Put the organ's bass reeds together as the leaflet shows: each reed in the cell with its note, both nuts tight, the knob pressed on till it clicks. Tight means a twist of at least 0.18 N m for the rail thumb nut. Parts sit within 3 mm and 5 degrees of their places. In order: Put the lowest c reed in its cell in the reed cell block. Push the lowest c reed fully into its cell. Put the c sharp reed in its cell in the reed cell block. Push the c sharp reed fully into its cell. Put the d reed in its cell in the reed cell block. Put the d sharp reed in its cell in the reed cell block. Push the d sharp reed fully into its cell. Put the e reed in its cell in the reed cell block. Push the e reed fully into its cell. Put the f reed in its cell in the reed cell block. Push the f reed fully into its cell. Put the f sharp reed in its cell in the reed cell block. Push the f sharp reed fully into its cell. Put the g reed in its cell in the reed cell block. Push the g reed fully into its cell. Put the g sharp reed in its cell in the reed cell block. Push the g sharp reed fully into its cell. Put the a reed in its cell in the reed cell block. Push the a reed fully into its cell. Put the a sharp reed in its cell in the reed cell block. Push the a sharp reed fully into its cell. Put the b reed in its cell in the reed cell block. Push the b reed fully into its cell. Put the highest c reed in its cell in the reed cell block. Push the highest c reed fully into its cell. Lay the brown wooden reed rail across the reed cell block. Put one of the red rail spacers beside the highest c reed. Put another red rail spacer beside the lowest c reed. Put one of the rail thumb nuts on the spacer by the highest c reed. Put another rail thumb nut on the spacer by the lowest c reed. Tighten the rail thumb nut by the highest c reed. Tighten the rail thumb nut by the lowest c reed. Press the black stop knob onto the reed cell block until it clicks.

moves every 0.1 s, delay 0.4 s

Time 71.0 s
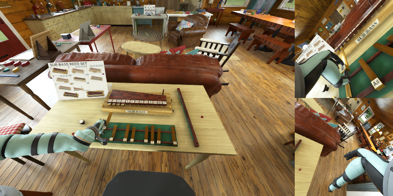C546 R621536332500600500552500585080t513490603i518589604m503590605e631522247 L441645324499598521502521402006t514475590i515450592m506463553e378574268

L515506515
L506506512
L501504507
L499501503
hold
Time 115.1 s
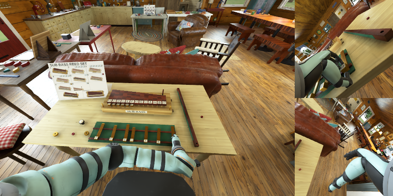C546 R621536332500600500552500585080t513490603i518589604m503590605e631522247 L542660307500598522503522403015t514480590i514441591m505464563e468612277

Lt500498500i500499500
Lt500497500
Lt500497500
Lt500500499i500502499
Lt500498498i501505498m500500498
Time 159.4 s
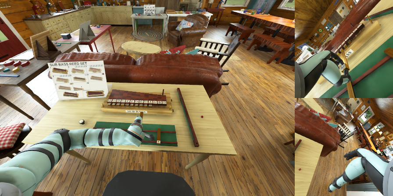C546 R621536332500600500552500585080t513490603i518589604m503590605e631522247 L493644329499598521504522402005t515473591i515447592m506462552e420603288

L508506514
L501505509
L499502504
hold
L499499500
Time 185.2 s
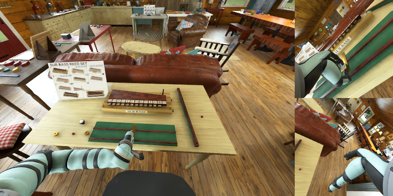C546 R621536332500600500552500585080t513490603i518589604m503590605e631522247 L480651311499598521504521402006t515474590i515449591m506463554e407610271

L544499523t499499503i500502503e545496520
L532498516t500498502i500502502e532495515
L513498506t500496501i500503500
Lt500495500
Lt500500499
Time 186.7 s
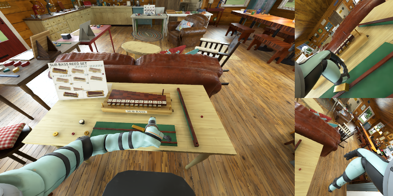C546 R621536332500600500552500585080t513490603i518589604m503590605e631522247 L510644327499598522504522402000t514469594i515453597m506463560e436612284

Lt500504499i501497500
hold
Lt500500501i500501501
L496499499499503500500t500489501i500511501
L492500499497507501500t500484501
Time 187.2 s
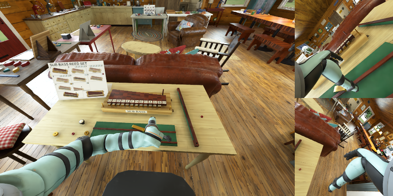C546 R621536332500600500552500585080t513490603i518589604m503590605e631522247 L510644327499598522504522402056t512507604i512414604m505463562e437612284

L488502500495510501500i500511500
L486502500494513501500t500490500i500511500
L484502500493515501500t500489500i500513500
L484503500493515501500t500488500i500513500e473478513
L484502500493515501500t500497500i500502500e475477512
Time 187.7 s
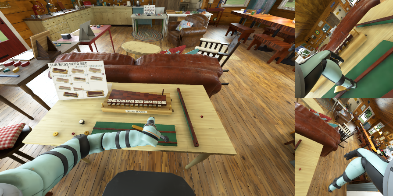C546 R621536332500600500552500585080t513490603i518589604m503590605e631522247 L508645327500598519497519402043t512498605i513422605m505463562e433610285

L484502500493515502500t501494499i501505499m500500499e477478509
L486501499494512501500t501500500i500503500m500500501e482481506
L490500499496509500500t500497500
L494500500497505500500m500500501
L496499500498503500500t500493499i500506499m500500498
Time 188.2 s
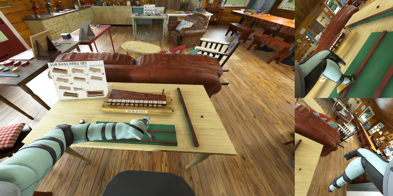C546 R621536332500600500552500585080t513490603i518589604m503590605e631522247 L500647327500600506469506405024t512486605i513435605m505463562e419600291

L498499499t500499500i500501500m501500500
Lt500495499i500505499m500500499
Lt500502501i500498501m500500501
Lt500502500
hold
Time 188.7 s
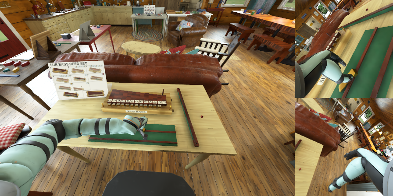C546 R621536332500600500552500585080t513490603i518589604m503590605e631522247 L496648327500600500457500410016t513481604i513441605m505464561e413594293

L499504499t500501500
L499512498
L499516498500501500500
L499517499
L499512499
L499504499
hold
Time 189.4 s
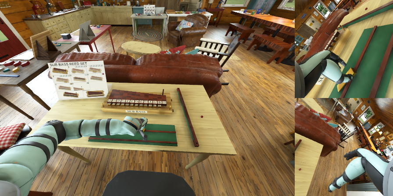C546 R621536332500600500552500585080t513490603i518589604m503590605e631522247 L496651327500600500457500410018t513482604i513439606m505464562e413595292

Lt500499500i500502500
Lt500495500i500506500
Li500506500
Lt500495500i500507499
Lt500496500i500507499
Lt500496500i500506500
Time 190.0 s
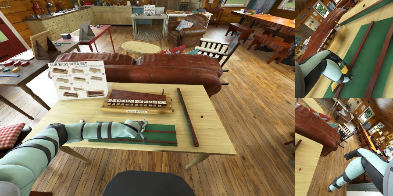C546 R621536332500600500552500585080t513490603i518589604m503590605e631522247 L496656327500600500457500410018t513482604i513440606m505464562e414597291

Lt500499499i500502499
Lt501494498i501505498m500500499
Lt501490497i502509496m500500497
Lt501489497
Li501510497m500500497
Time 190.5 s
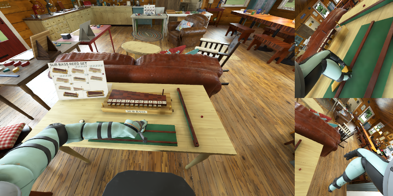C546 R621536332500600500552500585080t513490603i518589604m503590605e631522247 L496656327500600500457500410009t513477605i513447606m505464562e414597291

Lm500500497
hold
Lm500500497
L497493500t500492498i501508498
L494483502t500493498i501506498m500500497
L490477503t501494499
L487477505t501495499i501505499m500499499
L485478507e487481505
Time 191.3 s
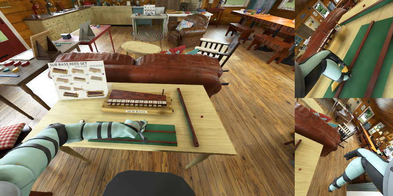C546 R621536332500600500552500585080t513490603i518589604m503590605e631522247 L496656327500600500457500410008t513476604i513448605m505463557e414597291

L483480507t500495499i500504499
L483480506t500496499m500500501
L487477505
L492474504500499500500m500500502
L496474504500498500500
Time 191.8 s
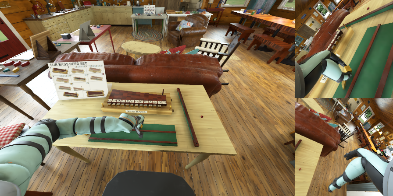C546 R621536332500600500552500585080t513490603i518589604m503590605e631522247 L491646329500600500457500410009t513476604i513447605m505463554e408590292

L500479506500493500500
L504488511500487500500
L507494514500484500500
L507497515500482501500
L507498516500482501500e523504512
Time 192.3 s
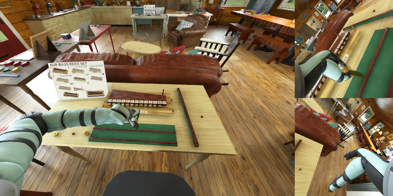C546 R621536332500600500552500585080t513490603i518589604m503590605e631522247 L485634333500600500458500409009t513476604i513447605m505463556e402582294

L507498516501482500500e524503511
L507499515501481500500
L507498515501482500500
L507498513500484500500
L506498511500486500500
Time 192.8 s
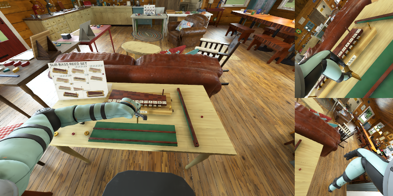C546 R621536332500600500552500585080t513490603i518589604m503590605e631522247 L488631340500600499487499401009t513476604i513447605m505463556e412583299

L503498507501490500500
hold
hold
hold
hold
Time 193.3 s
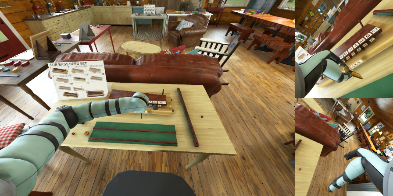C546 R621536332500600500552500585080t513490603i518589604m503590605e631522247 L492631349500600499519499402009t513476604i513447605m505463556e425585303

L499498499501500495500t500494499i501506499
L498499499502500490500t500492498i501508498m500500499
L497499499503500487500t500491498i501509497m500500498
L497498499504500485500t500490498i501510497
L496498499504500484500m500500498
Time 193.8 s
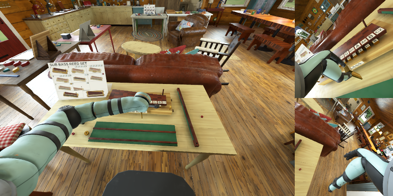C546 R621536332500600500552500585080t513490603i518589604m503590605e631522247 L493631349500600500523500403009t513476604i513447605m505463556e426585303

L496500498503500483500
L497500498504500483500e479505486
L497499498504500483500
L497499499504500483500
L497499499504501483500
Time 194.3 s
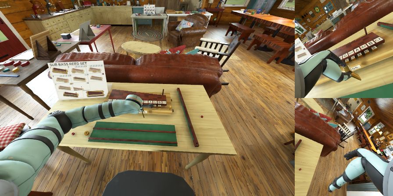C546 R621536332500600500552500585080t513490603i518589604m503590605e631522247 L493631350524597506523500403008t512476604i513448605m505463554e417589298

L497500498504501483500
L497500498504500484500
L498500498503500488500
L498500499502500492500t503491497m500499499
L498500500501500495500
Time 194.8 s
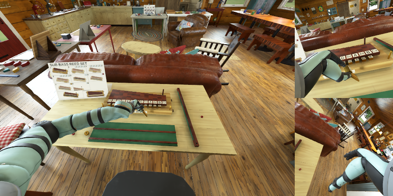C546 R621536332500600500552500585080t513490603i518589604m503590605e631522247 L493631350553584512522500403008t511476604i513448605m505463553e406593290

L499499499501499497500
hold
L499498499500500499500
hold
hold
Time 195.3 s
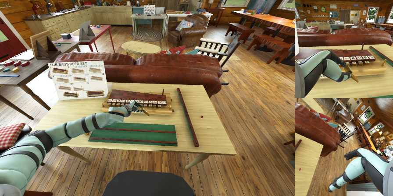C546 R621536332500600500552500585080t513490603i518589604m503590605e631522247 L492631350569571516522500402008t512476604i513448605m505462553e403597283

L497507499t501492498i502509497
L495516498t500493499i501508498
L495516498i501507498m500501501e500504496
L497513498t501494499i501506499
L499510498m500501502
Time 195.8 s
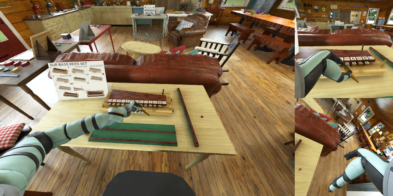C546 R621536332500600500552500585080t513490603i518589604m503590605e631522247 L492631350570570516523500403008t513476604i513448605m505462552e403598282

L499509499i501506498
L497508499499500503500
L494507498498500507500m500500501
L491507497498500511500t501495499i501505499m500500501
L489508497497500515500
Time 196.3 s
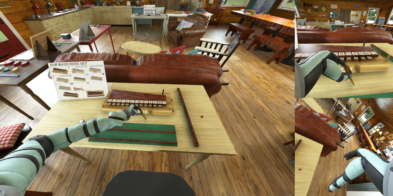C546 R621536332500600500552500585080t513490603i518589604m503590605e631522247 L491639349570570516523500403008t512476605i513448606m505463553e403600280

L489509497496500517500t500495499m500500501
L490510497496500517500e506492513
L492511497496500517500e509494513
L493512498496500518500e513498512
L495513498496500518500e516500511
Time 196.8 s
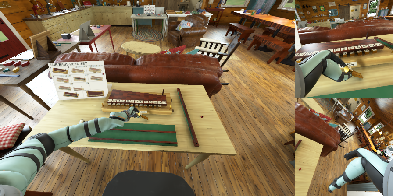C546 R621536332500600500552500585080t513490603i518589604m503590605e631522247 L487645348558580513523500403008t513476605i513448606m506463555e404599282

L496513498496500517500e518501511
L498512499497500517500e520502511
L499512499497500516500
L499509499497500513500
L499505499498500509500
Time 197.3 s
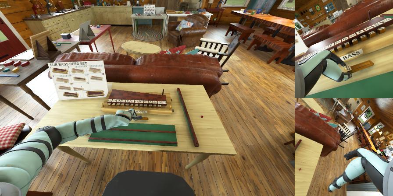C546 R621536332500600500552500585080t513490603i518589604m503590605e631522247 L482653347528596506523500403009t513476605i514448606m506463556e409597288

L500502499499500505500
L499500499499500503500
L499499499
hold
hold
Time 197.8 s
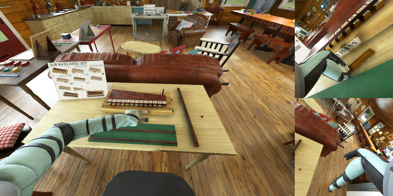C546 R621536332500600500552500585080t513490603i518589604m503590605e631522247 L480659347503600501522500403009t513476605i514448606m506463556e418598292

Lt501497499i500503499
Lt501500500i500501500
Lt500501500i500499500
Lt500502500i500498500
Lt500503500i500498500
Lt500504500i500498500
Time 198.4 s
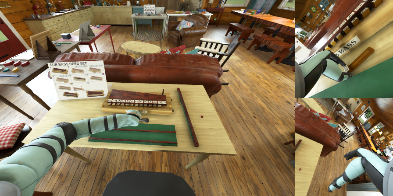C546 R621536332500600500552500585080t513490603i518589604m503590605e631522247 L480660347500600500522500403008t513476605i513447606m506463556e419598292

Lt500507500i500495499m500500502
Lt500508500m500500504
Li500497500m500500505
Lt499508501i499499500m500500504
L499491498t499508501m500500503
L500477498501501500500t499509501
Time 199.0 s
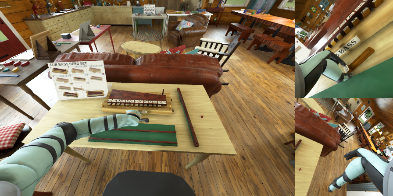C546 R621536332500600500552500585080t513490603i518589604m503590605e631522247 L480660347500600500522500403011t513477604i513443606m506463556e419598292

L500473499501506499500t500503501
L499481499501513499500t500496500
L499490499502517499500e485485503
L499496500502518499500t500495500e486486502
L499499500502518499500e487489500
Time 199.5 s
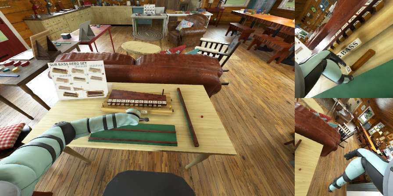C546 R621536332500600500552500585080t513490603i518589604m503590605e631522246 L481655347500600500522500402021t512485604i513440605m506463562e418597293

L499500499502518498500
L499500499501518498500
L500499499501518498500
L500500499502518498500
L499500499502518498500
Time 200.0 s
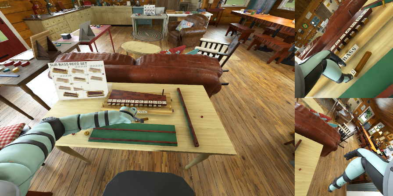C546 R621536332500600500552500585080t513490603i518589604m503590605e631522247 L481651347502600503492504400017t512481605i513440605m506463562e410591294

L499500499502518499500
L499499500502518499500
L499500499501518498500e497482507
L499500499501518498500
L499499499502518499500
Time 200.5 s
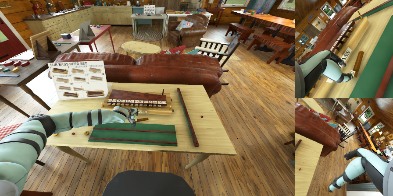C546 R621536332500600500552500585080t513490603i518589604m503590605e631522247 L481651347506600505458507410016t512480605i513440605m506463562e405585293

L500499499502518499500
L500500499501518498500
L500500499501518498500
L500499500502518499500
L499499500502517499500
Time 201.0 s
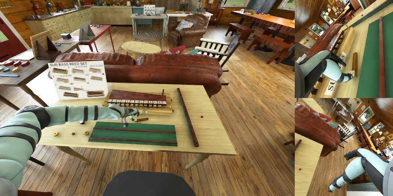C546 R621536332500600500552500585080t513490603i518589604m503590605e631522247 L481652347510599507430511430016t512480605i513440605m506463562e403576297

L499499499501516499500
L499498499501513500500
L499498499500508500500
L499499498500504500500
L500499498500502500500
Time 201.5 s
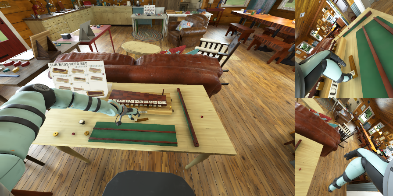C546 R621536332500600500552500585080t513490603i518589604m503590605e631522247 L482653347515599506411516458016t512480605i513440605m506463562e414559307

hold
hold
L499499499
Lt500503500i500496501
Lt500512501i500486501
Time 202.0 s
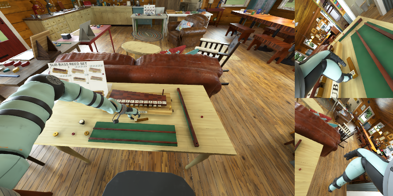C546 R621536332500600500552500585080t513490603i518589604m503590605e631522246 L482653347516599505406517472016t512480605i513440605m506463562e422554311

Lt500523500i500477500
Lt500526499i500476498
Lt501520497
hold
Lt500504499
hold
